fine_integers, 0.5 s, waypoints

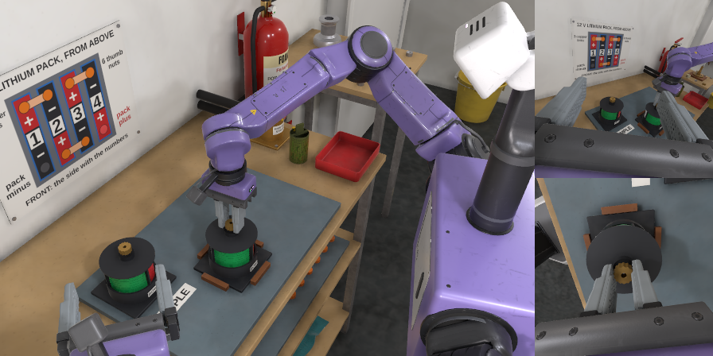R 496 -64 136, 0 0 -100, 98 -19 0, 24. L 507 304 365, 52 -85 -7, -85 -52 0, 94. Base. Camera 234 631 849, 20 -75 -63, -97 -26 0
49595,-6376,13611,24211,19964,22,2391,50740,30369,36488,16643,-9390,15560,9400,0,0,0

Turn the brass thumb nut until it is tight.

49627,-6299,13675,31305,3096,66,49,50752,30398,36483,16639,-9392,15563,9400,3,0,0
